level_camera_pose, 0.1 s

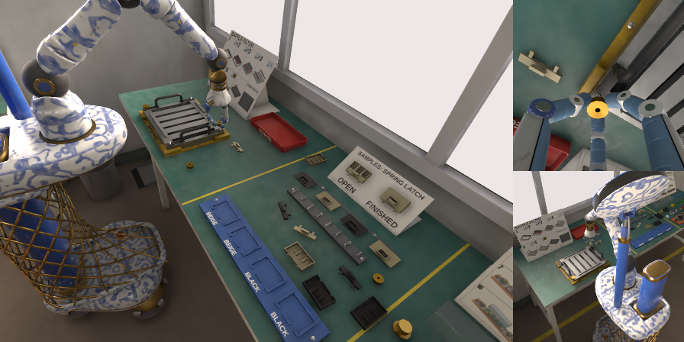R -110 611 986, 1 100 0, -60 0 80, 20, tips 0 -18 146, 15 9 145, -16 9 146. Base. Camera 677, 4 66 75, 100 -6 0
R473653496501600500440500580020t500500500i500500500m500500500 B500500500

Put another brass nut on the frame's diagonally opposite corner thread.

R472654497501600500440500580005t500511495i486493492m515492492
